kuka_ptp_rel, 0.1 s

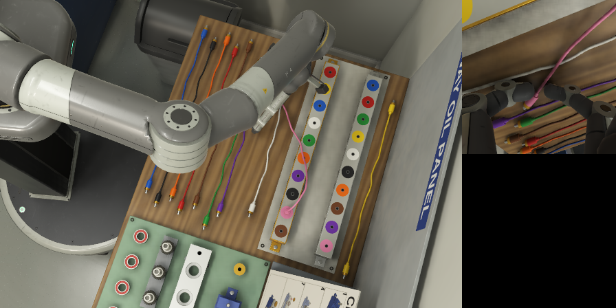R joints 23 85 64 84 131 -89 26, 611 138 -2, -17 -9 -98, -56 -81 17, 12, tips 0 -19 157, 30 124 157, 0 17 160, -30 125 157. Torso joints 871. Base. Camera 540 -367 1408, -2 23 -97, 100 9 0

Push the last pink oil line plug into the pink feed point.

GRIP(5.5)
SET_thumb({thumb_x 0.0, thumb_y 2.0, thumb_z -0.2})
SET_middle({middle_x 0.0, middle_y -1.5, middle_z 0.0})
